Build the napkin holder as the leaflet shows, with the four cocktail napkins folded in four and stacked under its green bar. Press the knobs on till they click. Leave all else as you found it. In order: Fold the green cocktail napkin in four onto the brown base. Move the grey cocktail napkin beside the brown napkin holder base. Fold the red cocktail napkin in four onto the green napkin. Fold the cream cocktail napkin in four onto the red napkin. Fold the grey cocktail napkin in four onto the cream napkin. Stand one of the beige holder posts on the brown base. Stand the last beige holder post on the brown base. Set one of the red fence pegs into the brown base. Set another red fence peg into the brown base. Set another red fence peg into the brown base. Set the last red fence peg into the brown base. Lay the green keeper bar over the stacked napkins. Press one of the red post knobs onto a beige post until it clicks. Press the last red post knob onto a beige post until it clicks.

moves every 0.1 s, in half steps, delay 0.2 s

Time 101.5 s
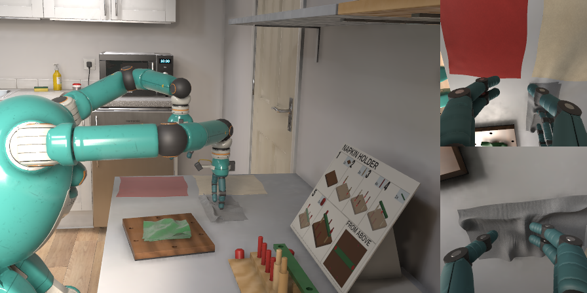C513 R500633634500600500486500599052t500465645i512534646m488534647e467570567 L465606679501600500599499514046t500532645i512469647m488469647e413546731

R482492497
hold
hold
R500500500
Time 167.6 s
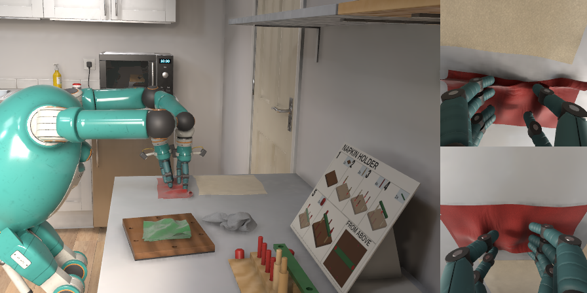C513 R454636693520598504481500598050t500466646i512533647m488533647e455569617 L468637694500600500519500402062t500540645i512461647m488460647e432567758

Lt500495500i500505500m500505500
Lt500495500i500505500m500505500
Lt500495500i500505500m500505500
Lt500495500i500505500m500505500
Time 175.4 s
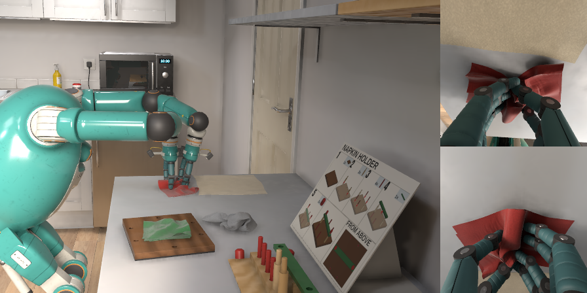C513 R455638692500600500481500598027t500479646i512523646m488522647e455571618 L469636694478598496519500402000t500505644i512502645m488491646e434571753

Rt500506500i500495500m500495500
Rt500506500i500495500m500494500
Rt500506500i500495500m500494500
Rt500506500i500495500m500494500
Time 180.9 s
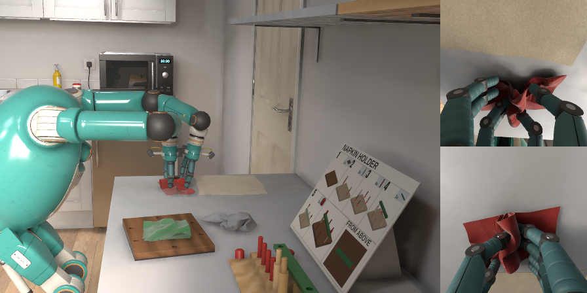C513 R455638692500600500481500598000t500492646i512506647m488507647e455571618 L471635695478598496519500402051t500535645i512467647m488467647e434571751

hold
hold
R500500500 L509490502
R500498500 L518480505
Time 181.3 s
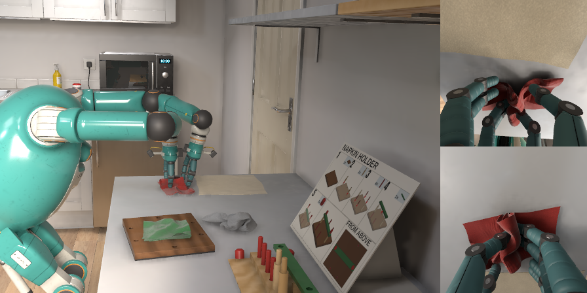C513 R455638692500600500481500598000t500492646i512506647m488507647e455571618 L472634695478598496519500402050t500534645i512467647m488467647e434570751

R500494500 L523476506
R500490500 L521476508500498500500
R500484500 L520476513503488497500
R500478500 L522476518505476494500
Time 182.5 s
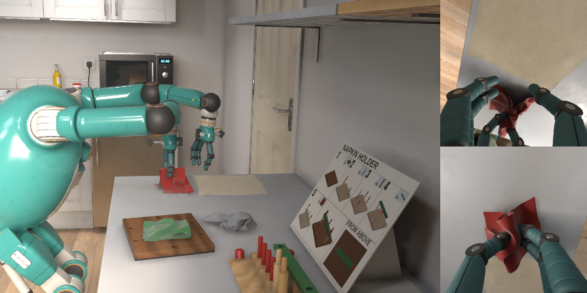C513 R455627692500600500481500598000t500492646i512506647m488507647e454566617 L485620707489599497558504419050t500534645i512467647m488467647e433561753

R502478499 L512492528505468494500
R500480500 L512490528505468494500
R500480500 L513490530504468493500
R500480500 L513490530502468493500
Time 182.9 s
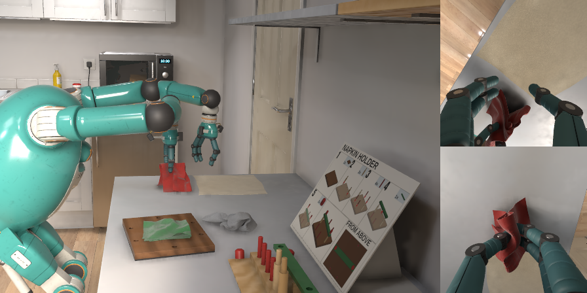C513 R455623692500600500481500598000t500492646i512506647m488507647e454564617 L488618712493600498574504433050t500534645i512467647m488467647e432559756

R500478500e498482499 L515492529502468493500
R500478500 L514494527504468493500
R500476500 L514496527503466495500
R499476498 L516498526502462499500
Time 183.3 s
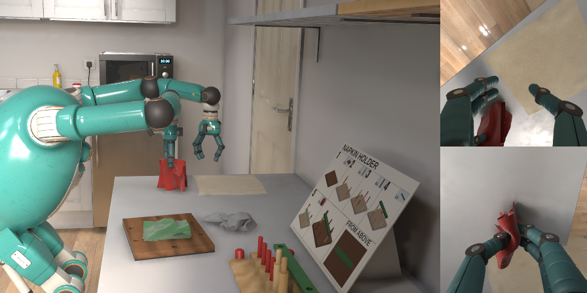C513 R455618692500600500481500598000t500492646i512506647m488507647e454561617 L491617718499600499588501453050t500534645i512467647m488467647e431557760

R499474498 L518502526500462500500
R499474498 L519504523500462500500
R499476498 L518504526500462500500
R499476496 L518504524500462500500
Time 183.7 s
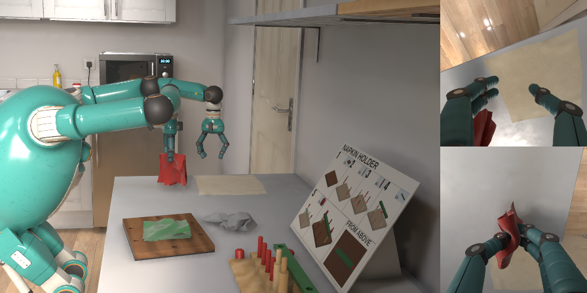C513 R455613692500600500481500598000t500492646i512506647m488507647e453558617 L494616724500600500598500479050t500534645i512467647m488467647e430557761

R499474496 L518502526500462500500
R499474498 L518502524502464499500
L511502516502478499500
R500496500
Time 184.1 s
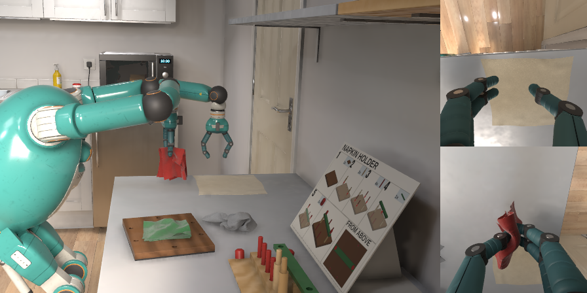C513 R455606691500600500481500598000t500492646i512506647m488507647e453555616 L499617730500600500599500511050t500534645i512467647m488467647e431559759

hold
hold
hold
hold
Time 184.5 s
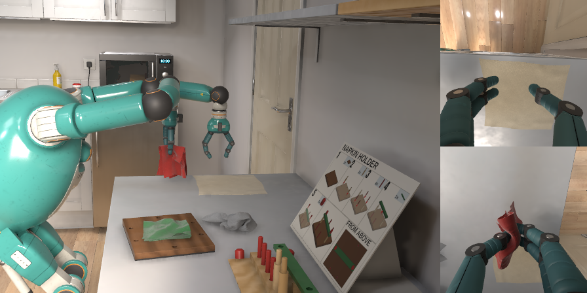C513 R455606691500600500481500598000t500492646i512506647m488507647e453555616 L499617730500600500599500514050t500534645i512467647m488467647e431559759

hold
hold
hold
hold
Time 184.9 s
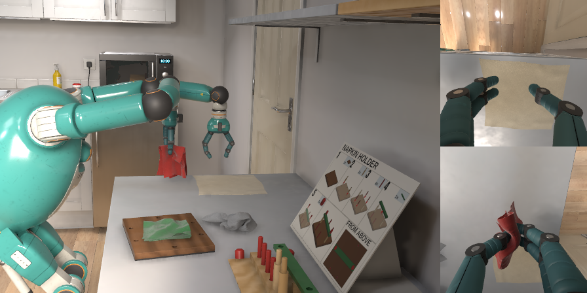C513 R455606691500600500481500598000t500492646i512506647m488507647e453555617 L499617730500600500599500514050t500534645i512467647m488467647e431559759

hold
hold
hold
hold
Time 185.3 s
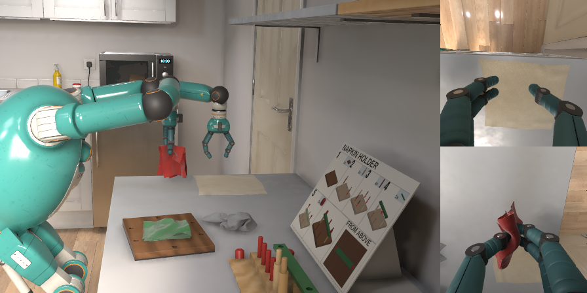C513 R455606691500600500481500598000t500492646i512506647m488507647e453555617 L499617730500600500599500514050t500534645i512467647m488467647e431559759

hold
hold
R501492475
R500484450
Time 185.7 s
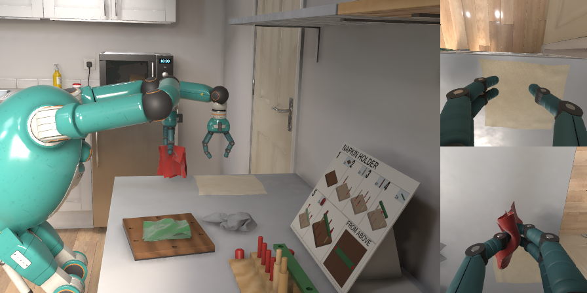C513 R455606691500600500481500598000t500492646i512506647m488507647e453555617 L499617730500600500599500514050t500534645i512467647m488467647e431559759

R501480439500498500500e486488439
R501480439e484486444
R502482437e480488441
R502486430500498500500
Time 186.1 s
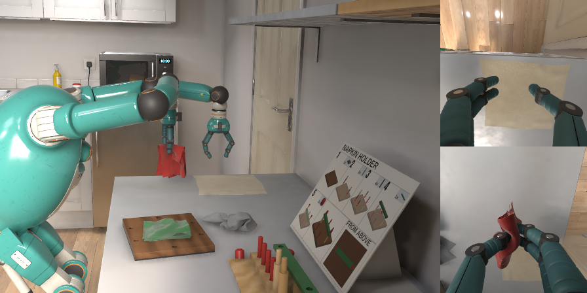C513 R455602680500600500480500598000t500492646i512506647m488507647e450553605 L499617730500600500599500514050t500534645i512467647m488467647e431558759

R506488421
R507492410
R509492403498498501500
R507496398498496501500
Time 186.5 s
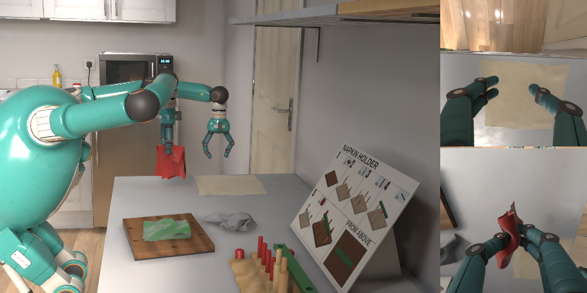C513 R456600665501600501479500598000t500492646i512506647m488507647e446552594 L499617730500600500599500514050t500534645i512467647m488467647e431559759

R509496397
R511496397498498501500e434492424
R509496397e430490431
R509496397500498500500
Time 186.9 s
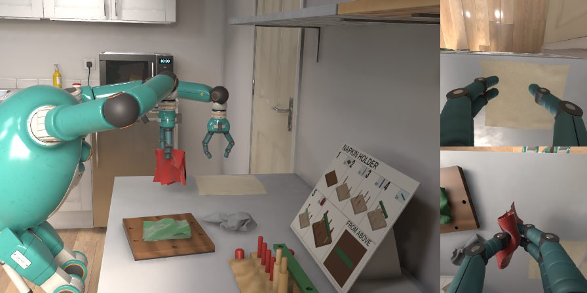C513 R458599643500600500477500597000t500492646i512506647m488507647e434553575 L499617730500600500599500514050t500534645i512467647m488467647e431559759

R509496395
R510494395498498501500
R509496397498496501500
R510498399
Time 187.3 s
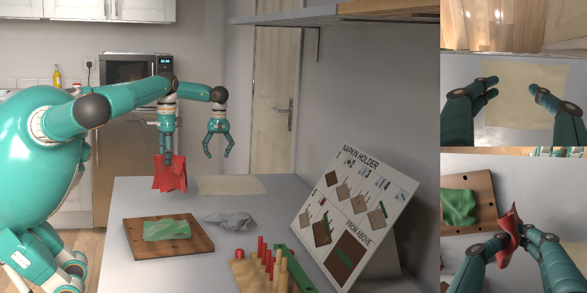C513 R459598621500600501476499597000t500492646i512506647m488507647e418552561 L499617730500600500599500514050t500534645i512467647m488467647e431559759

R511498403
R513500404498504501500
R514500406498506501500
R513500409
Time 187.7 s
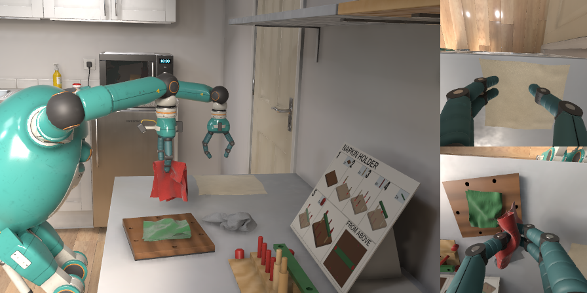C513 R462597599500600501474499597000t500492646i512506647m488507647e404551554 L499617730500600500599500514050t500534645i512467647m488467647e431559759

R513502409498504501500
R513502409498504501500
R513500409499504498500
R513500411499506498500
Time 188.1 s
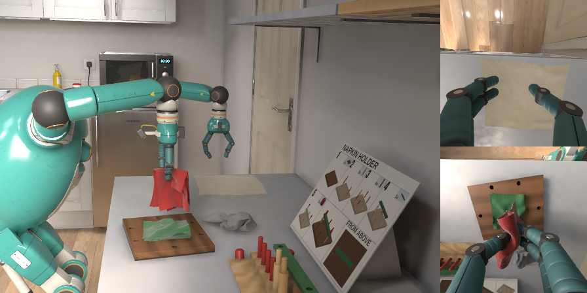C513 R465598577499600500478500598000t500492646i512506647m488507647e395550551 L499617730500600500599500514050t500534645i512467647m488467647e431559759

R514502412498506501500
R513504417498504501500
R515506423
R514508429
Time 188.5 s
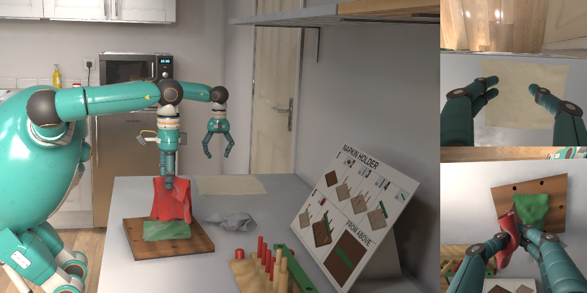C513 R468598558500600500482499598000t500492646i512506647m488507647e394550551 L499617730500600500599500514050t500534645i512467647m488467647e431559759

R514512435
R515514439
R515514439
R515512439
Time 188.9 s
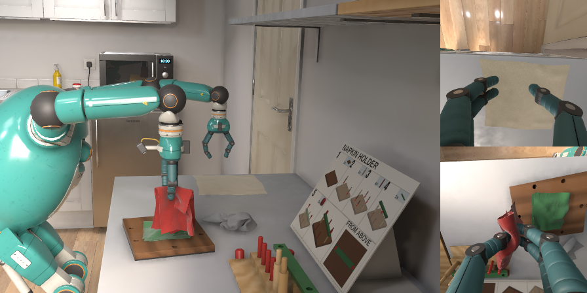C513 R471600543500600500482500598000t500492646i512506647m488507647e397551552 L499617730500600500599500514050t500534645i512467647m488467647e431559759

R515512439
R513512444
R509508466
R503502489
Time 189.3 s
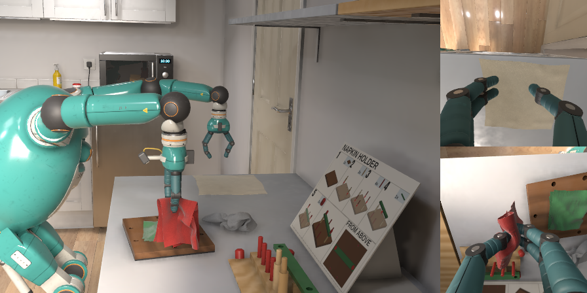C513 R474603532500600501482500598000t500492646i512506647m488507647e401553553 L499617730500600500599500514050t500534645i512467647m488467647e431559759

hold
hold
R500500500
hold
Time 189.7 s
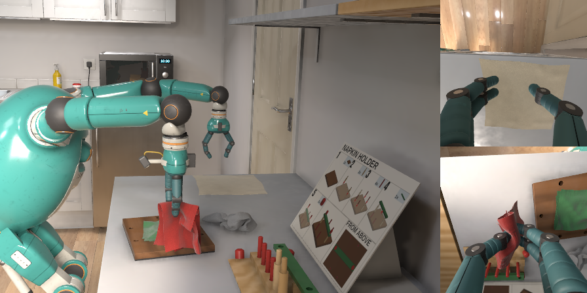C513 R474603529500600500482500598000t500492646i512506647m488507647e404554553 L499617730500600500599500514050t500534645i512467647m488467647e431559759

hold
hold
hold
hold
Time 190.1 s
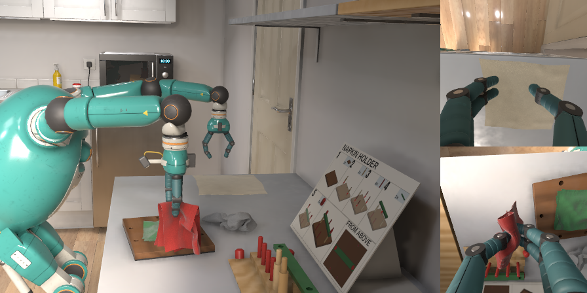C513 R474604529500600500482500598000t500492646i512506647m488507647e404554553 L499617730500600500599500514050t500534645i512467647m488467647e431559759

hold
hold
hold
hold
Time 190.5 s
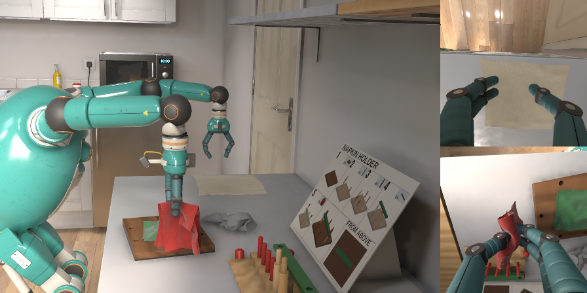C513 R474604529500600500482500598000t500492646i512506647m488507647e404554553 L499617730500600500599500514050t500534645i512467647m488467647e431559759

hold
hold
hold
hold
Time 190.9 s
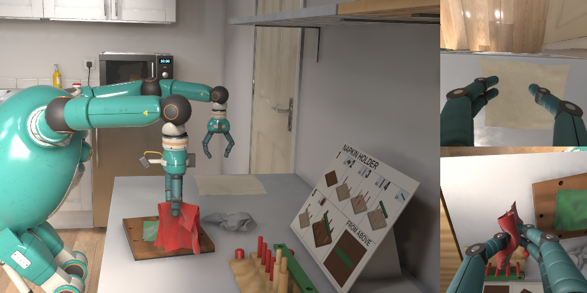C513 R474603529500600500482500598000t500492646i512506647m488507647e404554553 L499617730500600500599500514050t500534645i512467647m488467647e431559759

hold
hold
R500514506
R500526515498500501500
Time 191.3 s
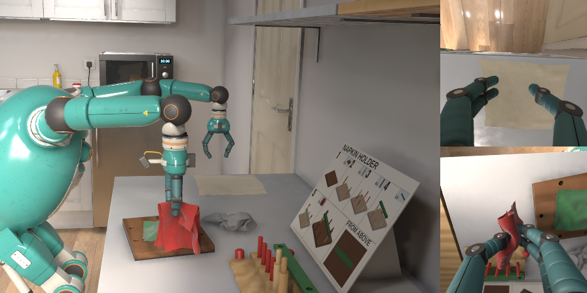C513 R474603529500600500482500598000t500492646i512506647m488507647e404554553 L499617730500600500599500514050t500534645i512467647m488467647e431559759

R499532517496500499500
R499530517
R497526520498500499500
R497524524498500499500
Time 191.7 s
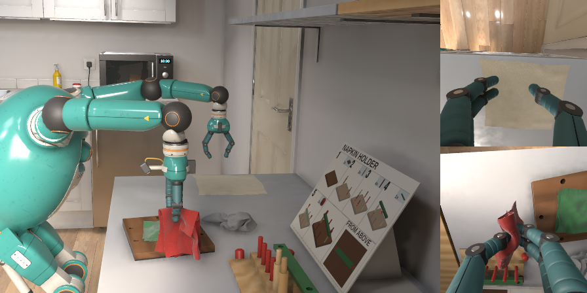C513 R474609531500600498482502598000t500492646i512506647m488507647e402553553 L499617730500600500599500514050t500534645i512467647m488467647e431559759

R493518527496500499500
R493512531495500497500
R490508536495500497500
R489506539495500497500
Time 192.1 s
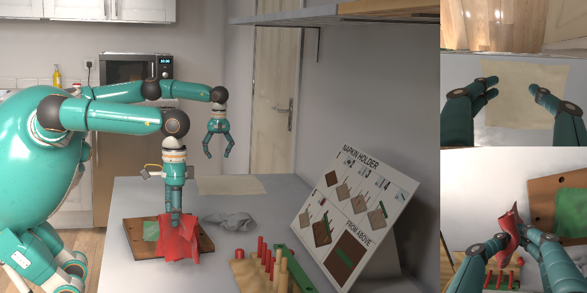C513 R473613537501600495482505598000t500492646i512506647m488507647e399552552 L499617730500600500599500514050t500534645i512467647m488467647e431559759

R488504537493500498500
R489502539493500498500e484500494
R487502539493500498500
R489504539495500497500
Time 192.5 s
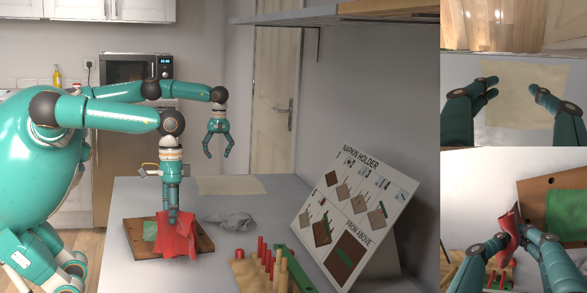C513 R471615545503599490482510598000t500492646i512506647m488507647e394550551 L499617730500600500599500514050t500534645i512467647m488467647e431559759

R487506535496500499500
R489504534496500499500
R491504532493500498500
R490502530493500498500
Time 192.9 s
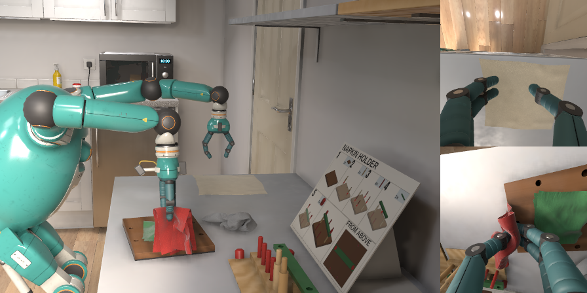C513 R468615553505599486482515597000t500492646i512506647m488507647e392550550 L499617730500600500599500514050t500534645i512467647m488467647e431559759

R491502532495500497500
R491504532496500499500
R491504532494500500500
R491504532493500498500
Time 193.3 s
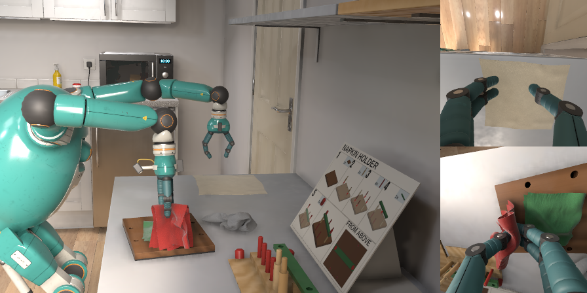C513 R466616560506598481483520596000t500492646i512506647m488507647e391549550 L499617730500600500599500514050t500534645i512467647m488467647e431559759

R490506530495500497500
R490506530495500497500
R490508530493500498500
R491510528493500498500
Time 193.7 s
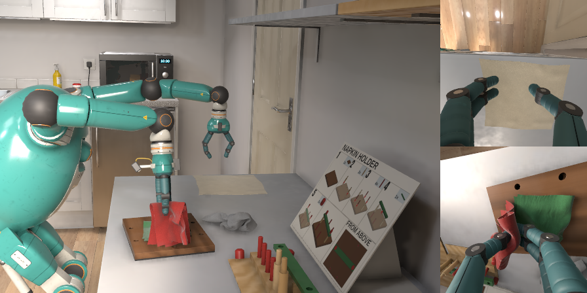C513 R464617567508597476483525595000t500492646i512506647m488507647e391549551 L499617730500600500599500514050t500534645i512467647m488467647e431559759

R493512525493500498500
R492514523491500497500
R492514523491500497500
R492514523491500498500
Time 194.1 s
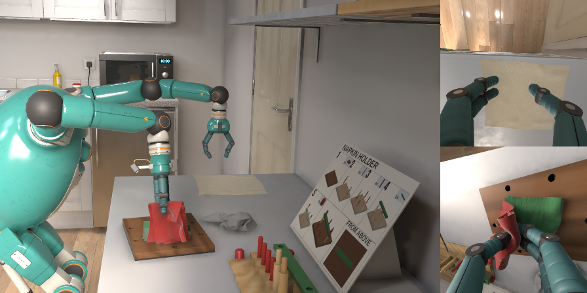C513 R462619572509595471484530594000t500492646i512506647m488507647e393550551 L499617730500600500599500514050t500534645i512467647m488467647e431559759

R494512521493500498500
R495512518495500497500
R495512518496500499500
R495510518496500499500
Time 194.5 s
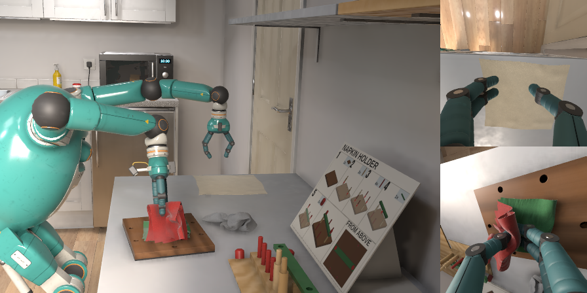C513 R461622576511593465485536592000t500492646i512506647m488507647e396551551 L499617730500600500599500514050t500534645i512467647m488467647e431559759

R494510516496500499500
R494510516
R494510516498500499500
R494508516498500499500
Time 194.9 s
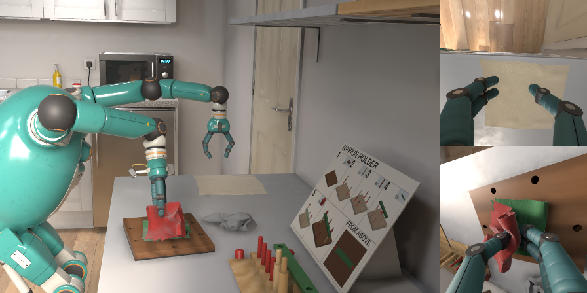C513 R460625580512592462485540590000t500492646i512506647m488507647e400552552 L499617730500600500599500514050t500534645i512467647m488467647e431559759

R496508514
R498508513498500499500
hold
hold
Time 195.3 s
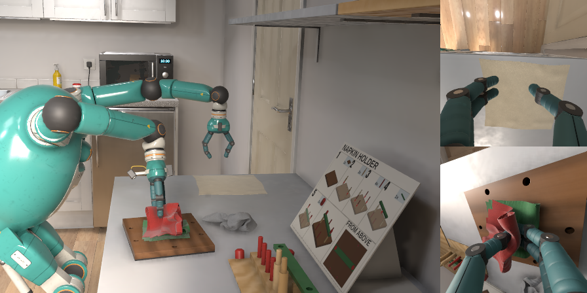C513 R459626583513591460485541590000t500492646i512506647m488507647e402553553 L499617730500600500599500514050t500534645i512467647m488467647e431559759

R498500501
hold
hold
hold
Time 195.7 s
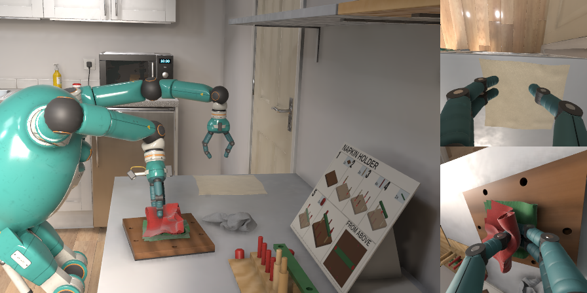C513 R458627584513591460485542590000t500492646i512506647m488507647e403554553 L499617730500600500599500514050t500534645i512467647m488467647e431559759

hold
Rt500512494i500493496m500491496
R501500502t500496498i500507499m500506499
Rt500482500i500519500m500519500
Rt500478501i500521501m500521500
Rt500483501
Rt500493500i500507500
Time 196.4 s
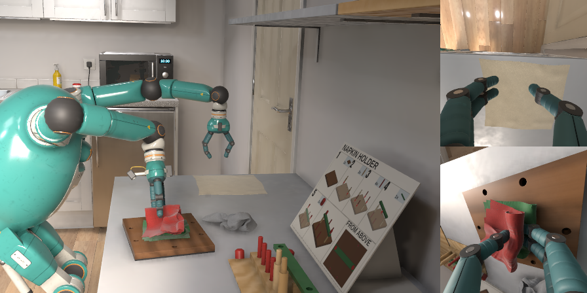C513 R458627584513591460485542590018t500482645i512517646m488517646e403554553 L499617730500600500599500514050t500534645i512467647m488467647e431559759

Rm500502500
hold
hold
R499500502
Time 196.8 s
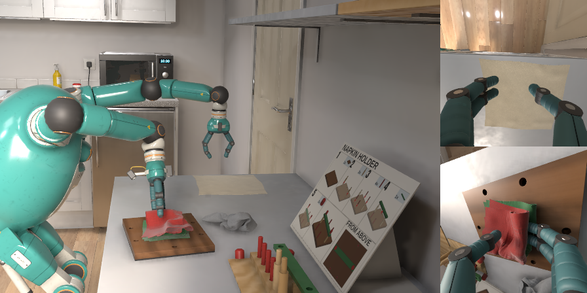C513 R458627584513591460485542590040t500471646i512528647m488528647e403554553 L499617730500600500599500514050t500534645i512467647m488467647e431559759

R497498505
R498498507
R498498509502500501500
R498500509
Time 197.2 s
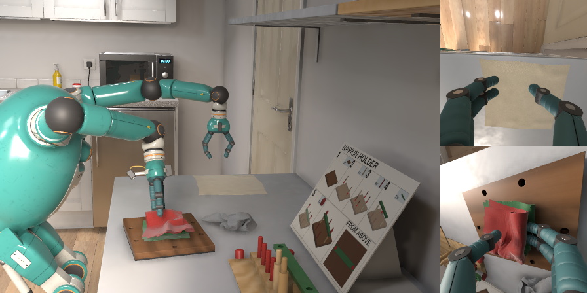C513 R458627585513591460485542590040t500471646i512528647m488528647e404554553 L499617730500600500599500514050t500534645i512467647m488467647e431559759

R497500509505500503500
R497500509509500502500
R497498509511500503500
R497498509512500505500
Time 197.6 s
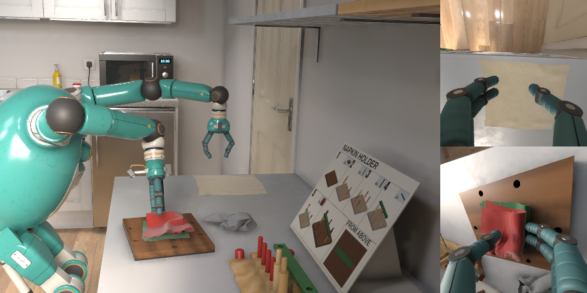C513 R457627587512592463484539591040t500471646i512528647m488528647e404554553 L499617730500600500599500514050t500534645i512467647m488467647e431559759

R496498514512500505500
R494498516514500504500
R495498518514500504500
R493496519514500504500
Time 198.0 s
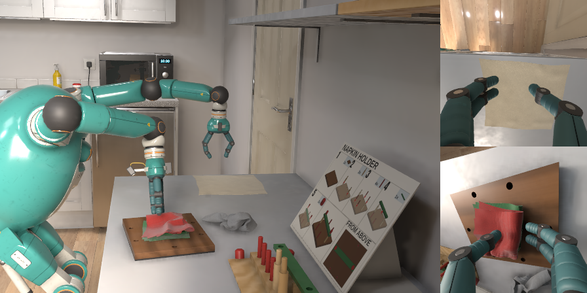C513 R457626590509595471484530594040t500471646i512528647m488528647e402553553 L499617730500600500599500514050t500534645i512467647m488467647e431559759

R494494521514500504500
R494490521514500504500
R494484521514500504500
R493478519514500504500
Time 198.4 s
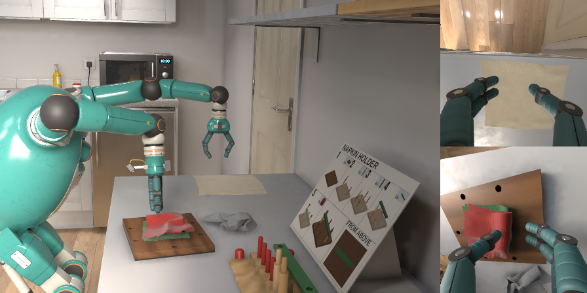C513 R455625595506598482483519597040t500471646i512528647m488528647e400552552 L499617730500600500599500514050t500534645i512467647m488467647e431559759

R494468516512500505500
R497458511512500505500
R498446507514500506500
R499440502516500506500
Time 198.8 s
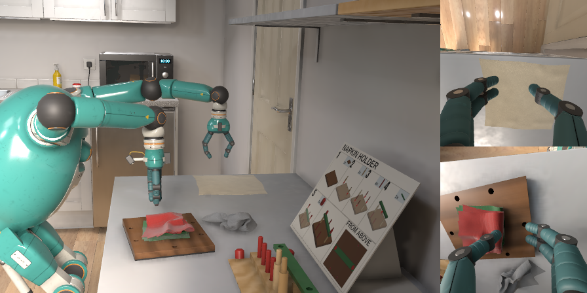C513 R454619598503599490482510598040t500471646i512528647m488528647e399551552 L499617730500600500599500514050t500534645i512467647m488467647e431559759

R499456502511500503500
hold
R500498500
hold
